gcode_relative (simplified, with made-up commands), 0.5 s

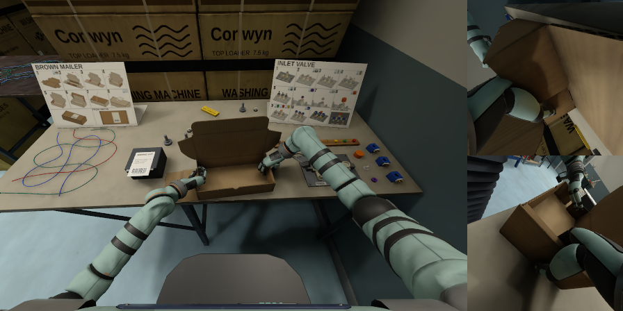R 472 -140 897, 0 0 -100, -13 99 0, 4, tips 13 34 102, 17 50 104, 4 51 104. L 464 141 923, 93 10 -35, -10 99 0, 0, tips 12 -34 104, 17 -44 106, 2 -44 104. Base. Head 0 49. Camera 83 0 1481, 64 0 -77, 0 -100 0

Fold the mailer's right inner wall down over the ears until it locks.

T1 G91 G1 X0.0 Y0.4 Z-0.3 A-0.3 B-0.3 C0.0 S0.0
T1 M100 (thumb) 1.1 7.0 -4.7
T1 M100 (index) 0.3 -4.8 -2.7
T1 M100 (middle) -0.2 -2.7 -1.7
T2 G91 G1 X0.5 Y-0.6 Z7.0 A0.0 B0.0 C0.0 S0.1
T2 M100 (thumb) -1.0 5.8 4.9
T2 M100 (index) 0.5 -4.2 3.8
T2 M100 (middle) -0.3 -2.2 2.0
